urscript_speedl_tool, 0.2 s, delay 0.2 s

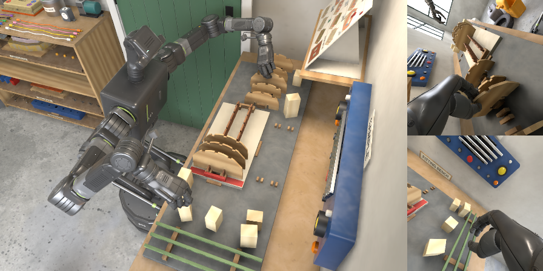R -136 830 464, 3 100 -1, 93 -3 -37, 16, tips 15 32 124, 24 62 125, 7 62 125, -10 40 66, -21 39 60. L 228 961 1163, 39 91 -16, 37 0 93, 3, tips 15 -36 125, 24 -54 126, 6 -54 126, -10 -40 66, -21 -39 59. Base. Camera 1071, -6 76 65, 100 8 0

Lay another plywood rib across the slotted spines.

speedl(in_tool([0.000, 0.000, 0.000, 0.00, 0.00, 0.00]), a=5) # right
rq_move(215) # right
set_thumb([0.000, 0.000, 0.000]) # right
set_index([0.000, 0.000, 0.000]) # right
set_middle([0.000, 0.000, 0.000]) # right
set_ring([0.000, 0.000, 0.000]) # right
set_little([0.000, 0.000, 0.000]) # right
speedl(in_tool([-0.013, -0.001, -0.025, 0.00, 0.00, 0.00]), a=5) # left
rq_move(255) # left
set_thumb([0.000, 0.000, 0.000]) # left
set_index([-0.001, 0.009, -0.002]) # left
set_middle([0.002, 0.007, -0.004]) # left
set_ring([0.000, 0.001, -0.014]) # left
set_little([0.003, -0.003, -0.009]) # left
set_base([0.000, 0.000, 0.00])
